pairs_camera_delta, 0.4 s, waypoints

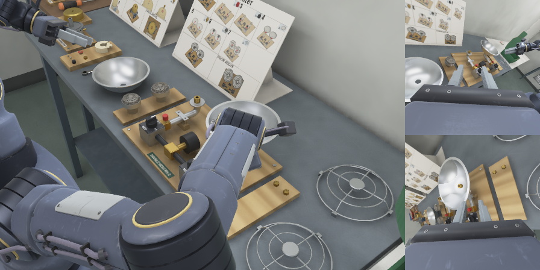R 84 31 902, 11 16 98, 29 94 -18, 26. L -315 -251 1129, 93 35 9, -2 29 -96, 42. Base. Camera 765, -1 -76 -65

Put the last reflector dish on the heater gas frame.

R: position x=+19 y=+18 z=-11 rotation rx=-3.0 ry=-7.4 rz=-23.4 | L: position x=-29 y=+2 z=+59 rotation rx=-17.9 ry=-18.4 rz=-3.6 | base forward=+0 left=+0 turn_left=+0.0
